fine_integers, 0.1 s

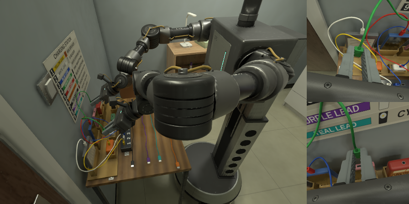R 756 58 218, 85 14 -51, 17 -99 1, 11. L 612 294 268, 79 10 -61, 3 -99 -11, 15. Base. Camera 405 686 728, 4 -77 -63, -100 -2 -4
75608,5820,21845,-26538,-2341,-15088,1074,61227,29380,26764,-27179,317,-13268,1474,0,0,0

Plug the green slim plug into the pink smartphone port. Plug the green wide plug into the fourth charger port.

75579,5920,19753,-26457,-2263,-15198,0,61219,29278,26766,-27085,269,-13364,0,1,0,-1
